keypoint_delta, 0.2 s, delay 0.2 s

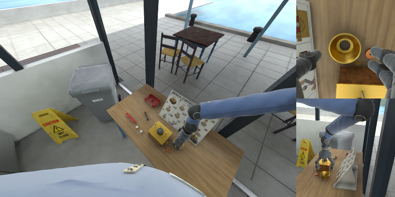R 243 840 269, -1 100 0, -72 0 -70, 98, tips 0 -61 177, 15 59 178, -15 59 178. Camera 947, 0 77 64, 100 0 0

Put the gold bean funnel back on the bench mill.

R498521501504500502497500496t500500500i500500500m500500500
